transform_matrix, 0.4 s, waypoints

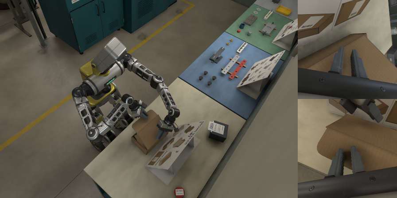R 454 -10 196, 52 31 -80, 51 -86 0, 16. L 599 -41 116, 0 -66 -75, -55 -63 55, 16. Base. Camera 877 -606 1444, -33 47 -82, 77 64 6
right matrix: 0.686 0.514 0.516 0.454 0.411 -0.858 0.309 -0.010 0.601 0.000 -0.799 0.196; gripper: 0.016
left matrix: 0.838 -0.546 0.000 0.599 -0.411 -0.630 -0.659 -0.041 0.360 0.552 -0.752 0.116; gripper: 0.016
base: 0.000 0.000 0.000

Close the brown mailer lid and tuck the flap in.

right matrix: 0.728 0.412 0.548 0.451 0.329 -0.911 0.248 -0.009 0.601 0.000 -0.799 0.188
left matrix: 0.838 -0.546 0.000 0.600 -0.411 -0.630 -0.659 -0.041 0.360 0.552 -0.752 0.115
